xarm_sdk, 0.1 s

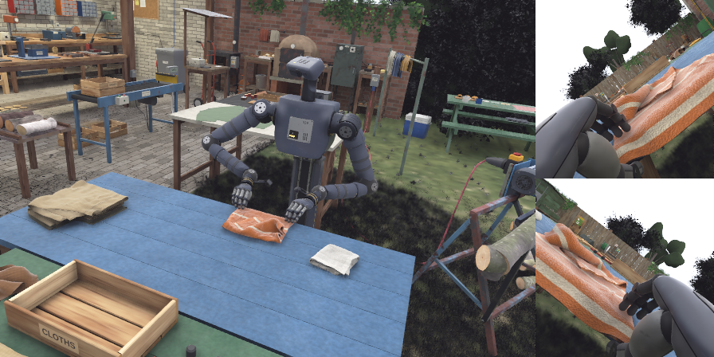R 458 -119 802, 65 17 -74, 72 19 67, 43, tips 15 16 125, 21 73 125, 4 74 125, -12 76 122, -28 75 109. L 453 113 802, 65 -15 -74, -72 16 -67, 43, tips 15 -17 125, 21 -74 125, 4 -74 125, -12 -75 122, -27 -80 110. Base. Camera 1919 585 1621, -86 -35 -38, -41 91 9
right.set_servo_cartesian([457.9, -118.6, 801.8, 137.9, 0.3, 104.7])
right.set_gripper_position(382)
right.move_thumb(15.2, 15.9, 124.6)
right.move_index(20.6, 73.5, 125.1)
right.move_middle(4.0, 74.5, 125.4)
right.move_ring(-12.2, 75.8, 121.9)
right.move_little(-27.6, 75.3, 109.1)
left.set_servo_cartesian([453.4, 113.3, 802.2, -137.9, -0.1, -102.7])
left.set_gripper_position(376)
left.move_thumb(15.5, -16.6, 124.5)
left.move_index(20.6, -74.0, 125.3)
left.move_middle(4.1, -74.2, 125.3)
left.move_ring(-12.3, -75.0, 121.7)
left.move_little(-27.5, -80.2, 109.6)
base.move(0.0, 0.0, 0.0)

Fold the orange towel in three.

right.set_servo_cartesian([455.8, -118.5, 803.7, 137.9, 0.2, 104.7])
right.set_gripper_position(313)
right.move_thumb(15.2, 20.9, 124.6)
right.move_index(20.5, 69.5, 125.1)
right.move_middle(4.0, 69.5, 125.4)
right.move_ring(-12.2, 70.8, 121.9)
right.move_little(-27.6, 70.3, 109.1)
left.set_servo_cartesian([451.2, 113.4, 805.1, -137.9, -0.1, -102.7])
left.set_gripper_position(309)
left.move_thumb(15.5, -20.6, 124.5)
left.move_index(20.6, -69.0, 125.3)
left.move_middle(4.1, -69.3, 125.3)
left.move_ring(-12.4, -70.0, 121.7)
left.move_little(-27.5, -77.2, 109.6)
base.move(-0.3, 0.0, 0.0)
